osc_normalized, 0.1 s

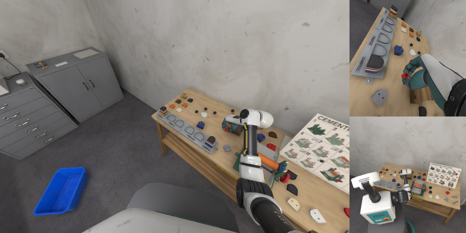R 549 -227 123, 0 0 -100, 75 66 0, 9, tips 16 33 124, 23 59 125, 6 55 125, -10 42 56, -22 42 51. Base. Camera 71 11 727, 65 13 -75, 19 -98 0

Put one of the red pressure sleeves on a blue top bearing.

[-0.090, -0.099, 0.067, -0.010, 0.000, 0.068, 1.00, 0.000, 0.000, 0.000, 0.000, 0.000, 0.000, 0.000, 0.000, 0.000, 0.000, 0.000, 0.000, 0.000, 0.000, 0.000, 0.000, 0.000, 0.000]
